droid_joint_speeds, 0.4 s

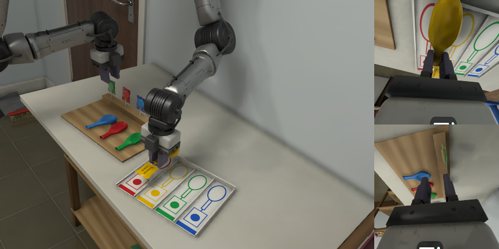R joints -15 20 -84 122 -12 -95 74, -7 10 940, 0 10 -100, -14 99 10, 30. L joints 29 6 -77 78 30 -81 -5, 349 -53 859, 0 0 -100, 97 25 -1, 17. Torso joints 575. Base. Camera 897 -519 1470, -58 59 -56, 66 74 11

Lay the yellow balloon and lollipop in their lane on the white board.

[0.00, -0.28, -0.04, -0.22, -0.07, -0.25, -0.03, 0.68, 0.01, -0.01, 0.00, -0.02, 0.00, 0.00, -0.01, 1.00, 0.000, 0.000, 0.000, 0.000]
